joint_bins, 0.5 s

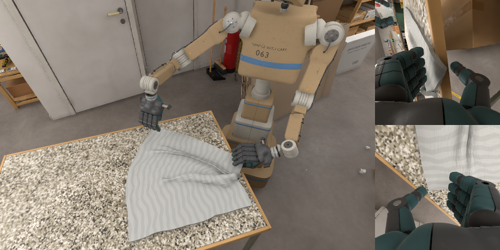R joints 21 50 78 49 -99 1, 504 -548 117, 5 0 -100, 100 -8 5, 57, tips 0 -43 180, 43 40 184, 14 40 184, -14 40 184, -43 40 184. L joints 16 -2 69 62 -68 -85, 534 -31 6, 25 -85 -47, -15 45 -88, 67, tips 0 48 181, 43 -44 184, 14 -44 184, -14 -44 184, -43 -44 184. Torso joints 547. Camera 1260 -39 1049, -63 -25 -74, -35 94 -3

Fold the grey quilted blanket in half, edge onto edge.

128 128 128 128 128 128 94 128 128 128 128 128 128 128 128 128 128 128 128 128 128 128 125 129 133 128 126 130 81 128 123 128 128 134 128 128 134 128 128 134 128 128 134 128 128
